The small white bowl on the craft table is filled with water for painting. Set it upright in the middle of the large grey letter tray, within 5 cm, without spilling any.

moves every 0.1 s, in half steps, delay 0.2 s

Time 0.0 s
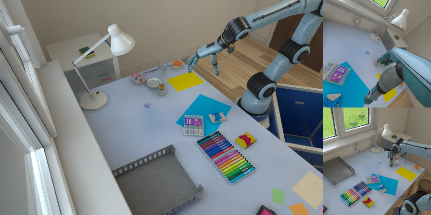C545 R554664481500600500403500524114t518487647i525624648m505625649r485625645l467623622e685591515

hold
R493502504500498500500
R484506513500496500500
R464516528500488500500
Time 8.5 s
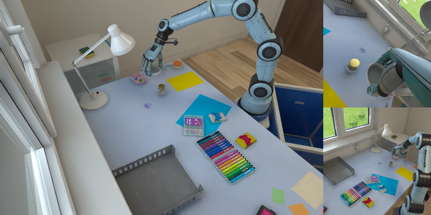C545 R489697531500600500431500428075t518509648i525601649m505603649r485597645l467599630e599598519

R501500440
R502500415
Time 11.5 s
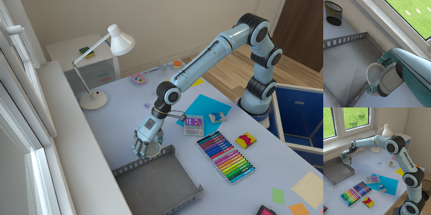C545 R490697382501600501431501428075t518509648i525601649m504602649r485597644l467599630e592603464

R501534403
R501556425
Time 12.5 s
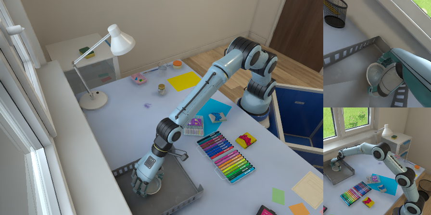C545 R490719354500600500431500428075t518509648i525601649m504602649r485597644l467599630e583619445

R501506502
hold
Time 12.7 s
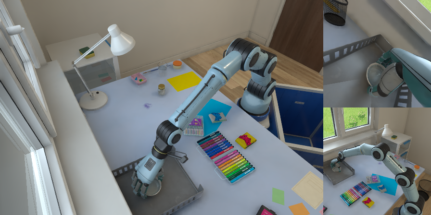C545 R490721354500600500431500428075t518509648i525601649m504602649r485597644l467599630e582619444

hold
hold
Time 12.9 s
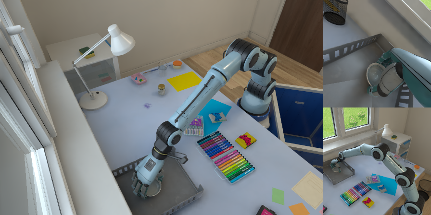C545 R490721354500600500431500428075t518509648i525601649m504602649r485597644l467599630e582619444

hold
R500500500
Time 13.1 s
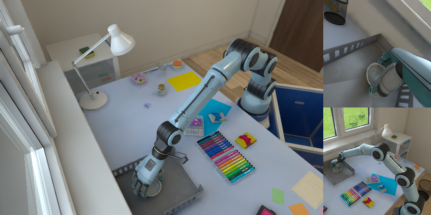C545 R490721354500600500431500428075t518509648i525601649m504602649r485597644l467599630e582619444

hold
Rt500507500i500496500m500497500r500499500
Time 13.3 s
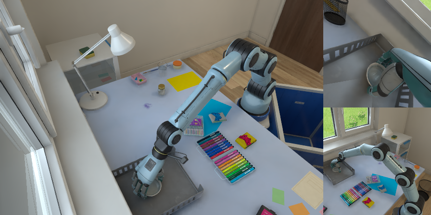C545 R490721354500600500431500428075t518509648i525601649m504602649r485597644l467599630e582619444

Rt500501500i500500501m500500501r500500501
Rt500499500i500501500m500501500r500501500l500501500
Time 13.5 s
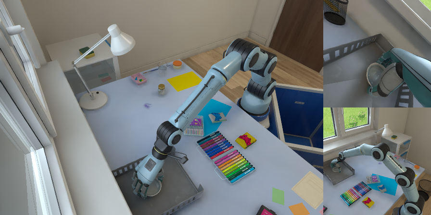C545 R490721354500600500431500428076t518508648i525601649m504602649r485597644l467599630e582619444

hold
Rt500499500i500501499m500501499r500501499l500502500
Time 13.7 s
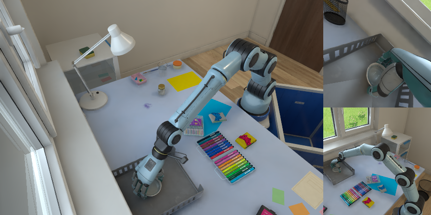C545 R490721354500600500431500428077t518508648i525602649m504603650r485598645l467599630e582619444

R500500500m500502500r500502500l500502500
Rt500495500i500505500m500505500r500505500l500505500
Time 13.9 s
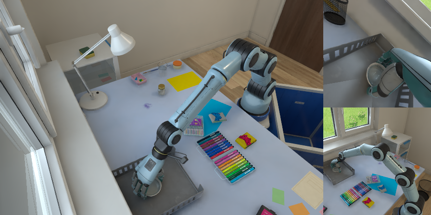C545 R490722354500600500431500428079t518506648i525602649m504604649r485598644l467600630e582619444

Rt500492500i500508500m500508500r500512500l501507499
Rt500491500i500510500m500509500r500514500l501510497
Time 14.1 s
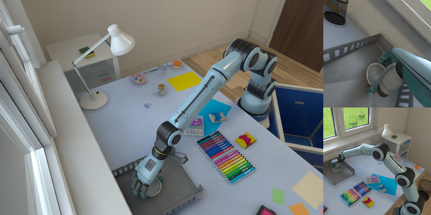C545 R490722354500600500431500428080t518506648i525603649m504604649r485599644l467601630e582619444

Rt500492500i500510500m500509500r500512500l500510497
Rr500508500l500507497
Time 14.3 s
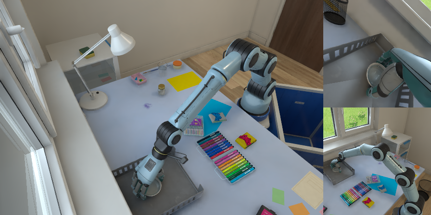C545 R490722354500600500431500428089t518502648i525608649m504609649r485605644l467606630e582619444

Rl500504498
Rl500503499
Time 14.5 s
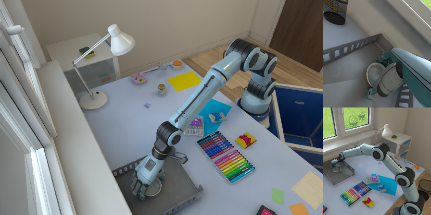C545 R490722354500600500431500428104t518495648i525616649m504616649r485615644l467614627e582619444

hold
R500494500t500497500i500503500m501503500r500503500l500503499
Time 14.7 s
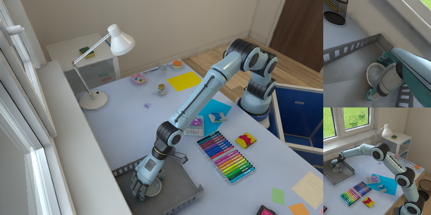C545 R490722354500600500431500428106t518494648i525618649m504618649r485618644l467616626e582619444

R500482500t500494499i500504500m501506500r500506500l500505498
R500458500i500504500m500505500
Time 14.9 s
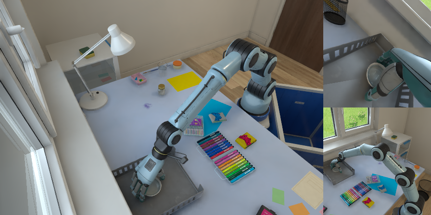C545 R490722354500600500431500428107t518494648i525618649m504618649r485618644l467618625e582619444

R500428500i500502500
R502402503i500501500l500501500
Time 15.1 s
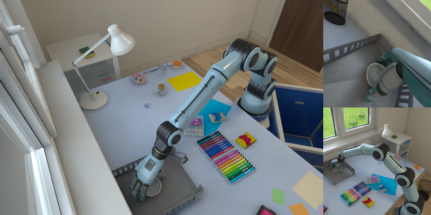C545 R490720354500600500431500428114t518489647i525622649m505622649r485623644l467621624e583618445

R507384507
R515376516
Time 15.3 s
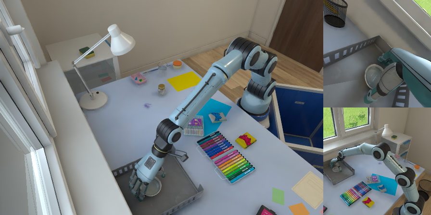C545 R490716354500600500431500428114t518488647i525623649m505623649r485624644l467622623e583617445

R527378527
R540392543
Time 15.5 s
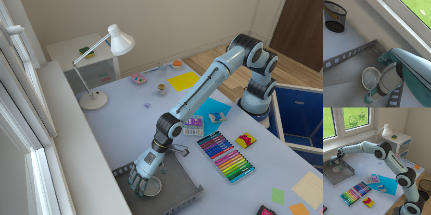C545 R491705354500600500431500428114t518488647i525623649m505623649r485624644l467622623e587613448

R553410556
R554434558
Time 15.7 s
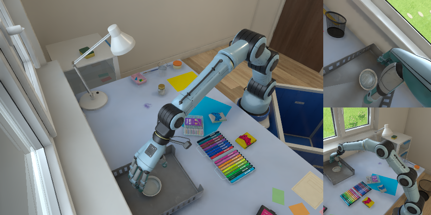C545 R493696357500600500431500428114t518488647i525623649m505623649r485624644l467622623e591608452

R545458547
R531476532
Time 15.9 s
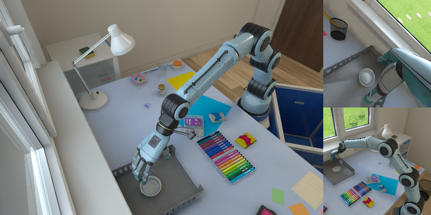C545 R497688361500600500431500428114t518488647i525623649m505623649r485624644l467622623e596603457

hold
hold
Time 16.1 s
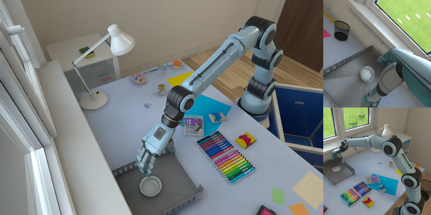C545 R501685365500600500431500428114t518488647i525623649m505623649r485624644l467622623e599601460

hold
hold
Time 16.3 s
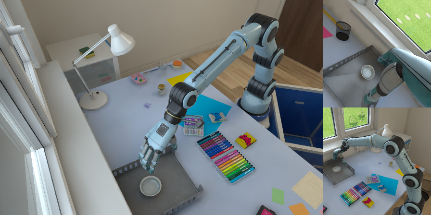C545 R502684366500600500431500428114t518488647i525623649m505623649r485624644l467622623e600600461

hold
hold
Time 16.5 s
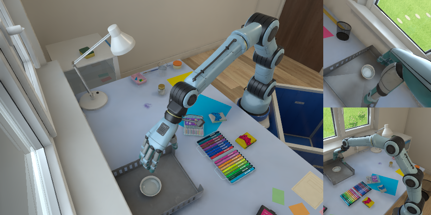C545 R502684366500600500431500428114t518488647i525623649m505623649r485624644l467622623e600600461

hold
hold
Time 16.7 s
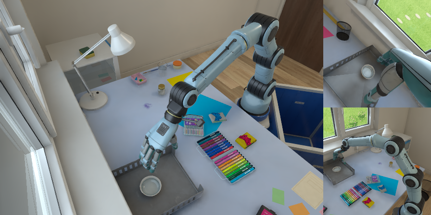C545 R502684366500600500431500428114t518488647i525623649m505623649r485624644l467622623e600600461

hold
hold
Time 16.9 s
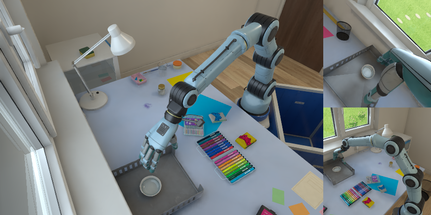C545 R502684366500600500431500428114t518488647i525623649m505623649r485624644l467622623e600600460

hold
hold
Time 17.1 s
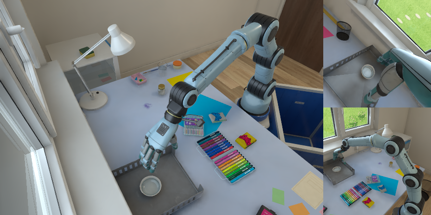C545 R502684366500600500431500428114t518488647i525623649m505623649r485624644l467622623e600600460

hold
hold
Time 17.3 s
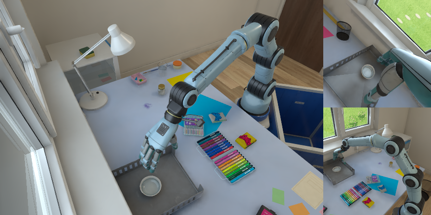C545 R502684366500600500431500428114t518488647i525623649m505623649r485624644l467622623e600600460

hold
hold
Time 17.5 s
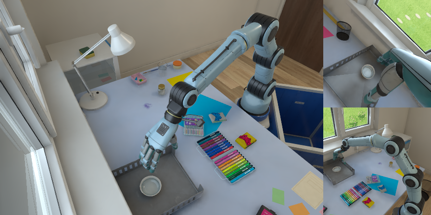C545 R502684366500600500431500428114t518488647i525623649m505623649r485624644l467622623e600600460

hold
hold
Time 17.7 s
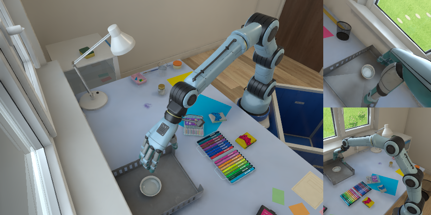C545 R502684366500600500431500428114t518488647i525623649m505623649r485624644l467622623e600600460

done
